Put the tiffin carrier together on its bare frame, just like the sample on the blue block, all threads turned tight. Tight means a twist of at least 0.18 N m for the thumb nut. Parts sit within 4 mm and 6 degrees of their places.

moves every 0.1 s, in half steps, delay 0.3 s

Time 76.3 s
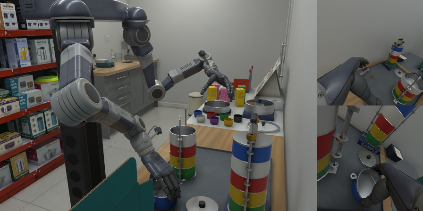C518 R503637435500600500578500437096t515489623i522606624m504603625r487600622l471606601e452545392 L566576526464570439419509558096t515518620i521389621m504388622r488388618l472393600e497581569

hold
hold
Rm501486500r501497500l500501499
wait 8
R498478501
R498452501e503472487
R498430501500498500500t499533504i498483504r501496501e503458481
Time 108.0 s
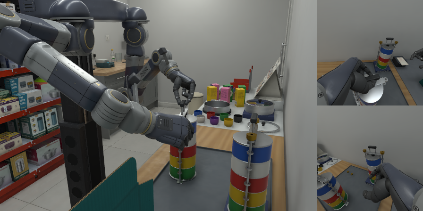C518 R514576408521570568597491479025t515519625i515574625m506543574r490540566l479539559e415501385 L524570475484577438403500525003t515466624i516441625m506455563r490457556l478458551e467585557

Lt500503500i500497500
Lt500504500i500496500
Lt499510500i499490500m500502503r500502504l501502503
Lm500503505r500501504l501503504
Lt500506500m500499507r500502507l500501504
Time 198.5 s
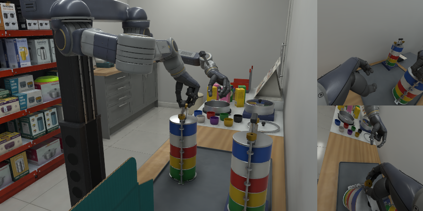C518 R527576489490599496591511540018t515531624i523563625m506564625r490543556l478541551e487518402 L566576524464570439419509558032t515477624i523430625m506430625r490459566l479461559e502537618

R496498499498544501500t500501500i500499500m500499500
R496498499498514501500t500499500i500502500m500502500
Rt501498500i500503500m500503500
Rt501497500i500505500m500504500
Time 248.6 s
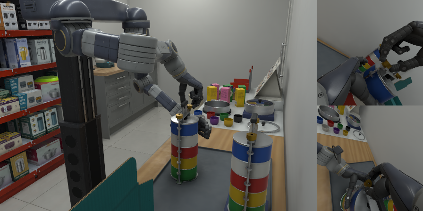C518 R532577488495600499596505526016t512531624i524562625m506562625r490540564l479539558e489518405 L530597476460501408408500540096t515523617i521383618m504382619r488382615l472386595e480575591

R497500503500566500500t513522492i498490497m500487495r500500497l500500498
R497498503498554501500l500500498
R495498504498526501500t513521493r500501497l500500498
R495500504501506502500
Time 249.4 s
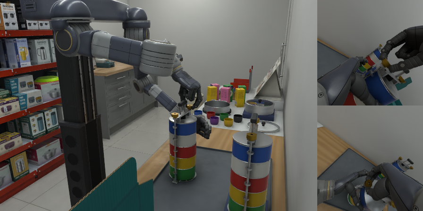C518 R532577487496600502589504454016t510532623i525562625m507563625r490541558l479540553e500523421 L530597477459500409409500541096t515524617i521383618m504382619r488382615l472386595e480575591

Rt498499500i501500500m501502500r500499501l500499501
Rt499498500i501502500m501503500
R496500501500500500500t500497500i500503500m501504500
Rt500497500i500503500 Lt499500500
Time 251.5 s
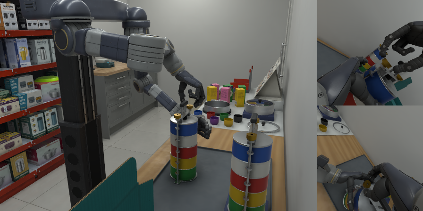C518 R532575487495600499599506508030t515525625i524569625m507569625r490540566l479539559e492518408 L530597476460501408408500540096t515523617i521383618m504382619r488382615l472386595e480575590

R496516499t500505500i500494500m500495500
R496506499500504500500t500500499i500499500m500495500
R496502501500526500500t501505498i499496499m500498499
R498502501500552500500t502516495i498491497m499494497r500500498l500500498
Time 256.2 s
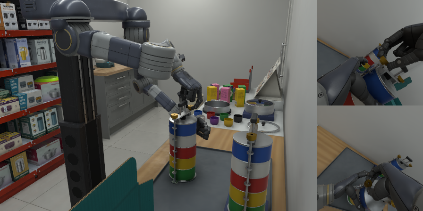C518 R532577486495600503584505446014t507532623i525562625m506561624r490540559l479540554e500524422 L529597475460500409409500540096t515523617i521383618m504382619r488382615l472386595e480575590

Rt509518494m500491496l500501499
Rt503509497i498495498m500495498r500501500
Rt498500500i500499500m499500500r501499501l500500501
Rt498499500i500502500m500502500l500499501 Lt500499500
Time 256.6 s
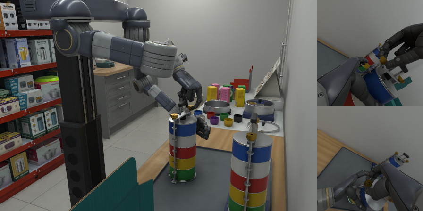C518 R533577486496600503581505442016t515531624i525562625m506562625r490541557l479541552e501524423 L529597475460500409409500540096t515523617i521383618m504382619r488382615l472386595e480575590

Rt499498500i500503500m500503500
Rt500497500i500504500m500504500
Rt500496500i500504500m500504500
hold
Rt501499500i500501500r500500502l501500502
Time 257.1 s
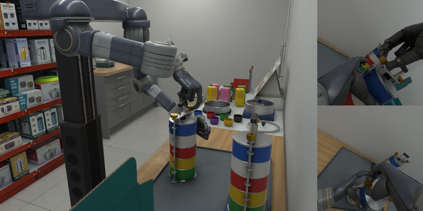C518 R533577486496600503581505442020t513529624i525564625m505564625r491541558l478541552e501524423 L529597475460500409409500540096t515524617i521383618m504382619r488382615l472386595e480575590

Ri499500500m501501500r499500504l501498503
Rr499499504l501499505
Rt501500500r499500506l500499504
Rl500500503
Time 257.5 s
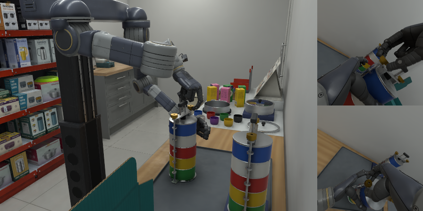C518 R532577486495600503581505441027t513526624i525568625m505567625r491541558l478541553e501524423 L529597475460500409409500540096t515523617i521383618m504382619r488382615l472386595e480575590

hold
R498496499500480500500t500498500i500501500m500501500l500500502
R499492498500446500500r500500501e478480456 Lt500500501
R499488498500424500500m500501500e464472437
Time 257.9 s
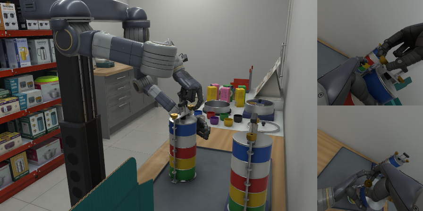C518 R532577486496600503581505441027t515526624i524568625m506568625r490540564l479539558e501524423 L529597475460500409409500540096t515523617i521383618m504382619r488382615l472386595e480575590

R498486499500418500500e456472429
R496486501500416500500e453474434
R499490502500416500500e451484441 Lt500499500
R501500502502436499500t501508500i500495500m500495500e462492461 Lt499499500
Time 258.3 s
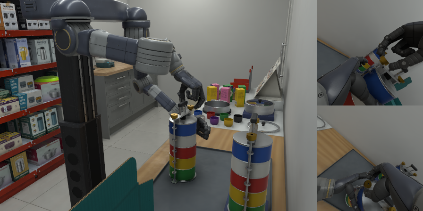C518 R533576486494600501596506473030t514524624i524569625m506569625r490540566l478539560e497521415 L529597475460500409409500540096t515524617i521383618m504382619r488382615l472386595e480575590

R498518499502470499500t501510500 Lt500499500
R495520497i500495500m500495500 Lt500499500
Rt500498500i500494500m500495500
R498502501500516500500t500504499i499497499m500498499
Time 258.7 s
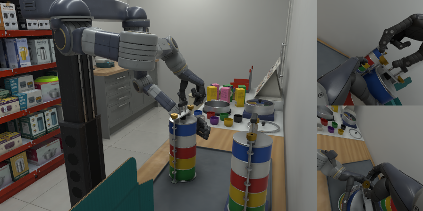C518 R533574486495600497595506531028t515525624i524568625m506568625r490540566l478539560e488516403 L529597475460501409409500540096t515524617i521383618m504382619r488382615l472386595e480575590

R498502499500542500500t501515495i498492497m500493497r500500498l501500498
R496502499500560500500t503527490i498489496m499489495r500500497
R498500501499566498500t504528489i498487496m499487495l501500497e540512547
R498500501499566498500t506527489i498486495m499486494r500500497l501500497
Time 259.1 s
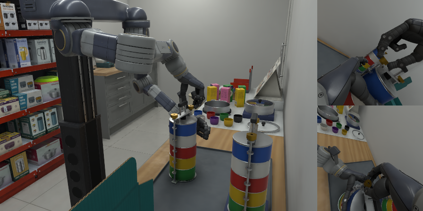C518 R533577486495600498595505529020t515529624i524563626m506564626r490540566l478539560e487518403 L529597475460501409409500540096t515523617i521383618m504382619r488382615l472386595e480575590

R498500499500566500500t509526490r500500497e538512554
R496500499501566502500i497488496l501500498
R494500502498566501500t513524491i497490496r500500497l500500498e532516558
R494500502498552501500e525502547
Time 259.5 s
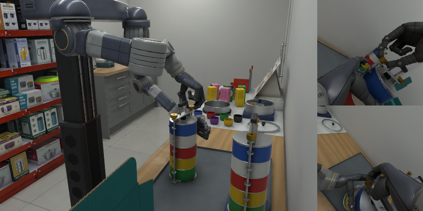C518 R533577486496600501598504482015t509533623i524561625m506564625r490540563l479539557e495522412 L529597475460500408408500540096t515523617i521383618m504382619r488382615l472386595e480575590

R494500502500524500500t515522492m500487494r500501497l500500498
Rt516521493i497490497m500487495l500501498
Rr500501498
Rt516521493m499488495r500501498
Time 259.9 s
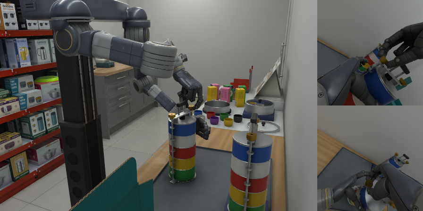C518 R533577485496600502580504440015t507533623i524561625m506564625r490540560l479539554e501524424 L529597475460500409409500540096t515524617i521383618m504382619r488382615l472386595e480575590

Rt511515496i498492498m499491497r500501499
Rt503504499i500497499m500497499r500500501
Rt499499500i500500499m501501500
Rt499498500i500502500m500502500
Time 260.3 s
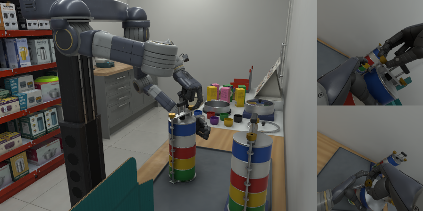C518 R533577485497600502579504438016t510533623i524563625m506564625r490541557l479540552e502524424 L529597475459500409409500541096t515524617i521383618m504382619r488382615l472386595e480575590

R497500503t500496500i500503500m500503500
Ri500503500m500503500
hold
hold
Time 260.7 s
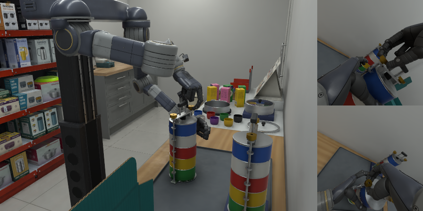C518 R533577485497600502579504438019t509532623i524565625m507566625r490541558l479540552e502524424 L529597475460500409409500540096t515523617i521383618m504382619r488382615l472386595e480575590

Rt502498500m500499500r500500502l500499502
Rt504497501i499500500r500499504l501498503
Rt505498501l500499505
hold
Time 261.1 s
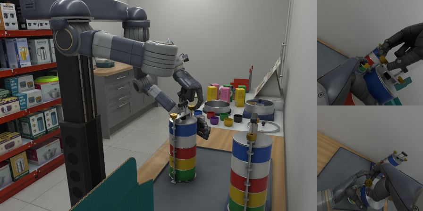C518 R533577486496600502579504438025t509529623i525568625m507569625r490541558l479540552e502524424 L529597475460500408408500540096t515523617i521383618m504382619r488382615l472386595e480575590

Rr500500502l500500503
R498492501t501497500i500502500m500503500r500500502e502490499 L496500501
R498470501l501500502e508454498 L491500513
R497446497506500498500i500502500r500500502e502424485 L491498529
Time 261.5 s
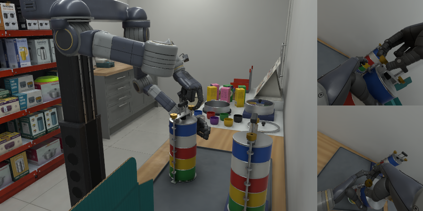C518 R533577486496600502579504438027t514526624i524568625m507568625r490540562l478539557e502524424 L529597475460500408408500540096t515523617i521383618m504382619r488382615l472386595e480575590

R491430484524494496500e471436438 L504496545
R484432463541488491500r500500502l500500501e428478389 L517496555e506478529
R474456435546486487500e385540366 L523496554
R468480413546486485500e340602369 L522496550
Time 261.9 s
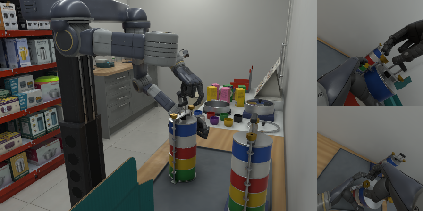C518 R533571486497600504579505438032t514524624i524569625m507570625r490540564l479539559e502515423 L528597478460501408408500540096t515523617i521383618m504382619r488382615l472386595e479574592

R465490408543486484500e308644403 L518496545
R466488412543488482500e296654458 L514496538
R468490413543490484500e302652512 L511498534
R472504421545490484500e319640560 L509498525
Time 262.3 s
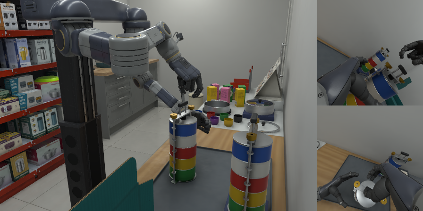C518 R529561474502593536585517450032t514523624i524570625m507571625r491540566l479539560e478522396 L533596490460501408408500540096t515523617i521383618m504382619r488382615l472386595e479570599

R475532432548488479500 L506498513
R479550439551488476500
R486578456553492473500
R492608479554494471500 L498500499
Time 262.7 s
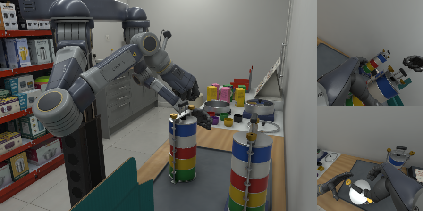C518 R523559456509574566591521465032t514523624i524570625m507571625r491540566l479539560e435555396 L536596497460501408408500540096t515523617i521383618m504382619r488382615l472386595e480567602

R497618497552494469500
R499614502548494470500e525538591
R499598502541494476500e536522550
R498576501531496483500e537514523
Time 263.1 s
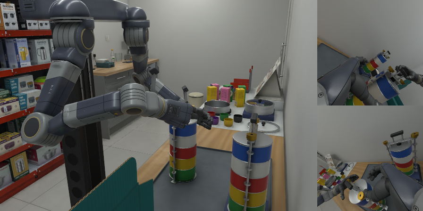C518 R520575447515538591597514478032t514523624i524570625m507571625r491540566l479539560e415576426 L536596498460501409409500540096t515523617i521383618m504382619r488382615l472386595e480567602

R496546501518498489500
R496516499
R496502499
hold
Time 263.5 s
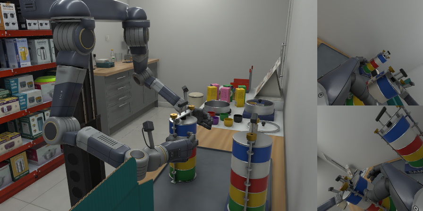C518 R521595448515503599599502485032t514523624i524570625m507571625r491540566l479539560e422582441 L536596498460501408408500540096t515523617i521383618m504382619r488382615l472386595e480567601

hold
hold
hold
R500500500 L501500502
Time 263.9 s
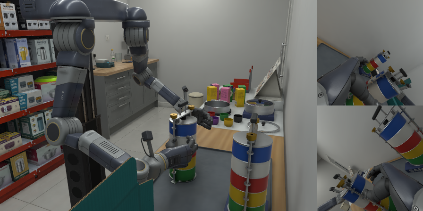C518 R520597448515500599599500485032t514523624i524570625m507571625r491540566l479539560e423583441 L536596498460501408408500540096t515523617i521383618m504382619r488382615l472386595e480567602

hold
hold
hold
Li501501500m500501500
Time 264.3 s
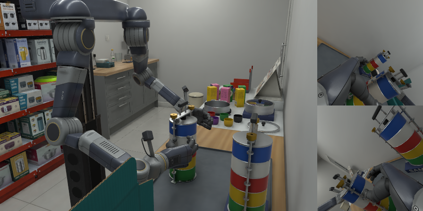C518 R520597448515500599599500485032t514523624i524570625m507571625r491540566l479539560e423583441 L537596498460501408408500540096t515523617i521383618m504382619r488382615l472386595e480567601

Lt500498502i501504502m500502501r500511503l500502502
Lt501493504i502507505m501506504r500540501l501523511
Lt503491506i502506505m502509506r501569478l505560504
Lt501490505i502510505m502509505r502563454l507572475
Lt499494503i501506503r501537455l506551457
Lr501510470l502518462
Lt499500500r501502492l500500483
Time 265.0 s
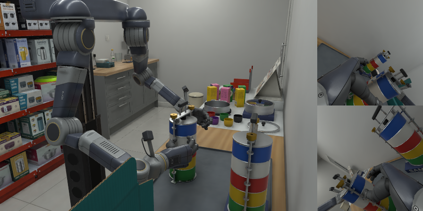C518 R520597448515500599599500485032t514523624i524570625m507571625r491540566l479539560e423583441 L537596498460501408408500540096t516518620i523388622m505387622r489423615l473411606e480567601

Lr500500498l501500496
Rt500497501i500505501m500501500 Lr500500498l501500498
Rt500483502i500521499m500512500r499500503l500500502
Rt500463497i499539494m499528498r498511531l500501518 Ll500500498
